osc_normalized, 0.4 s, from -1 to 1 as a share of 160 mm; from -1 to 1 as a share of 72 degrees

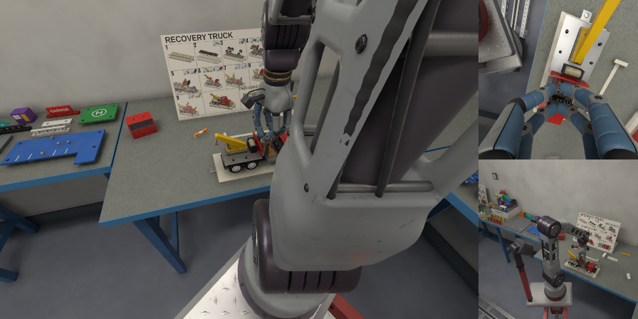R 536 -223 928, 0 -1 -100, 98 -18 0, 2, tips 18 -9 146, 18 10 146, -18 4 146, -18 -7 146. Base. Camera 299 134 1271, 48 -48 -73, -71 -70 0

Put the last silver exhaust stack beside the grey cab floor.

[-0.001, -0.005, -0.059, 0.005, -0.005, 0.000, 1.00, 0.000, 0.000, 0.000, 0.000, 0.000, 0.000, 0.000, 0.000, 0.000, 0.000, 0.000, 0.000, 0.000, 0.000, 0.000]
